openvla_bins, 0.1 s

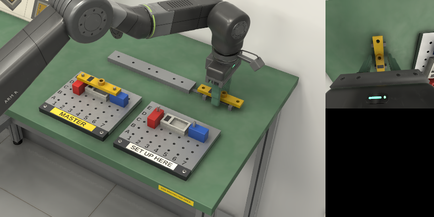R 151 -36 1386, -2 73 69, -52 58 -63, 46. Base. Camera 1836, 2 -73 -68

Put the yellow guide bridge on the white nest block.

128 128 128 128 128 128 30 128 128 128
